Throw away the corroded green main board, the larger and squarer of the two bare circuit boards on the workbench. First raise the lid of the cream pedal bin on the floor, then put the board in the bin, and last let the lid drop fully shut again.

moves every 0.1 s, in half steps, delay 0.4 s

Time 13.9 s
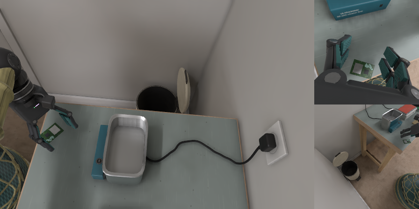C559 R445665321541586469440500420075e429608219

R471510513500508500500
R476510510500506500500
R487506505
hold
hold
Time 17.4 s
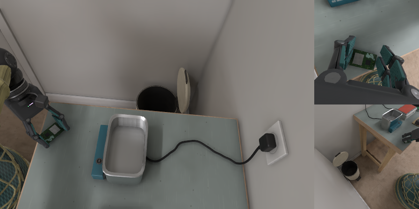C559 R439669324539586467436500424059e428603224

R507432582503534494500
R509436581503536494500
R508444579502534492500
R512452573502534492500e478464591
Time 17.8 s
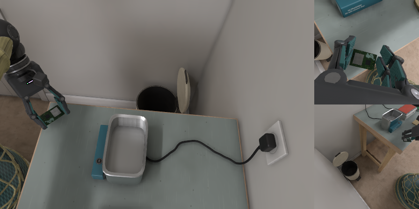C559 R440657335536585462424503435059e424592235

R510462570502532492500e484472585
R511474564501530493500e473470585
R511482560501530493500e448460589
R512488557500530491500e435460591
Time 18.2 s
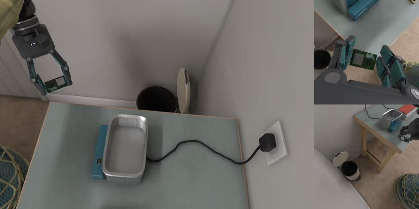C559 R442644352529584455410508457059e417580256

R513494554502528490500e440470588
R516508551502528490500e464486581
R517520545500528491500e469492582
R521536543498526492500e469496587
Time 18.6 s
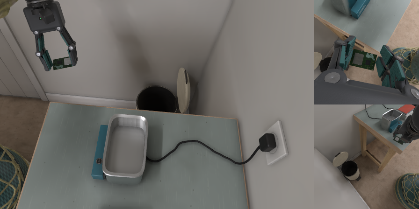C559 R445638366521583449403513480059e410572276

R522550541498524492500e481506583
R526572536498524492500e477510589
R530588531498522492500e486516589
R529596525498516492500e492520583
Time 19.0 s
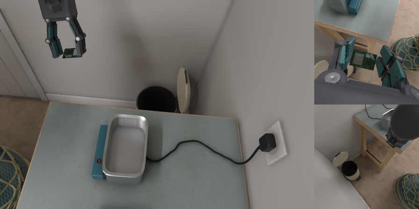C559 R448641377515582445402519502059e401568295

R531602515499510494500e489522581
R528602510497504495500e491526577
R527604508e499532571
R528606506498498496500e510536562
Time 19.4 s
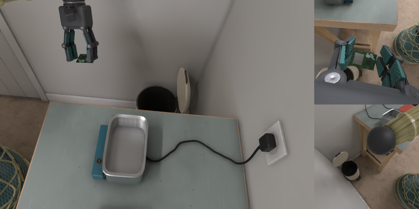C559 R454658385510580441405525518059e397571315

R529604503498496496500e520538555
R529604503497492499500e526540549
R529604503497488499500
R532604501497486499500
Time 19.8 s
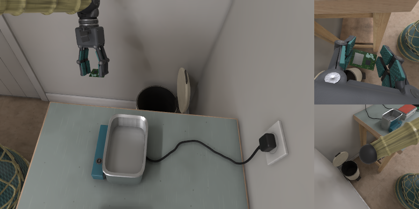C559 R461680387510578439406528521059e396577333

R531606504497484499500
R532604505497482499500
R532604505497478499500
R534604505496476502500
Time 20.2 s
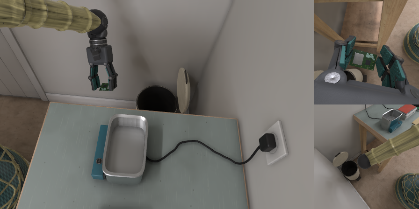C559 R468703388514576437406530515059e401586344

R538602507496474502500
R540600511496470502500
R539600513495466503500
R539596518495464503500
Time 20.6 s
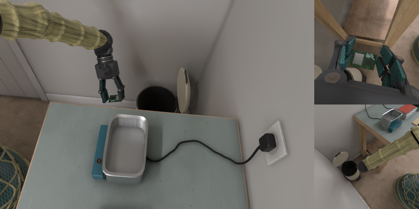C559 R475726389523574437405530501059e409598354

R540588520495462503500
R539578522495462503500
R538572525494462501500
R539566527494460501500
